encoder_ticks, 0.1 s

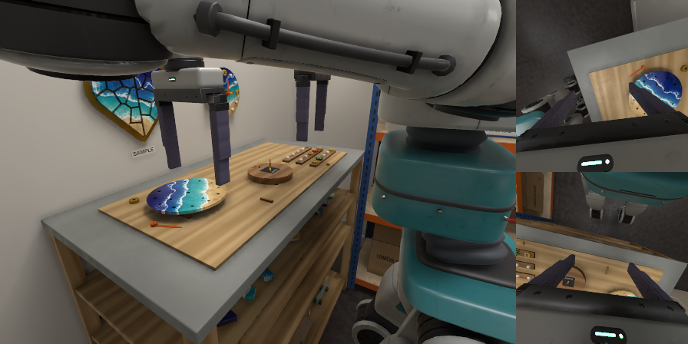R joints 103 24 -77 121 -71 99 -80, 300 -55 212, 0 0 -100, 0 100 0, 128. L joints 100 53 -84 110 101 -101 -42, 421 238 187, 0 0 -100, 98 -18 0, 128. Torso joints 374. Base. Camera 114 555 334, 46 -82 -35, -88 -48 -2
3216,2319,1172,3425,1246,3174,1139,128,3184,2653,1092,3298,3192,900,1565,128,374,0,0,2048

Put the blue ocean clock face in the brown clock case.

3217,2317,1171,3425,1246,3175,1141,128,3184,2657,1093,3302,3192,900,1565,128,374,2,0,2039
